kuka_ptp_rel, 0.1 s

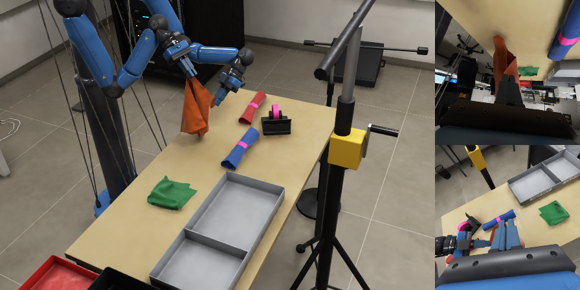R joints -37 7 137 -35 -109 -146, 466 -74 364, 68 -17 -72, -30 -95 -5, 5. L joints -1 20 77 49 -111 -102, 492 51 174, -30 -70 -65, 91 -42 3, 2. Torso joints 840. Base. Camera 1289 -1346 1165, -40 69 -60, 89 46 -6

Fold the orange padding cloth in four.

R: PTP_REL {A1 0.82, A2 0.09, A3 -0.75, A4 -0.03, A5 0.19, A6 2.34}
R: GRIP(0.1)
L: PTP_REL {A1 -0.12, A2 -0.72, A3 2.95, A4 -1.24, A5 0.19, A6 1.93}
L: GRIP(0.3)
